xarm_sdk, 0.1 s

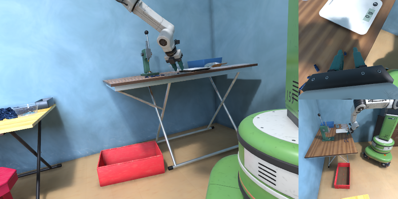R 442 -484 676, -10 -64 -76, -99 12 3, 32. Camera 138 577 703, 45 -88 -19, -90 -43 -12
arm.set_servo_cartesian([441.7, -484.3, 676.2, 177.5, -40.3, -95.1])
arm.set_gripper_position(292)

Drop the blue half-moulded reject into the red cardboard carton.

arm.set_servo_cartesian([453.8, -487.3, 671.6, 180.0, -42.2, -95.8])
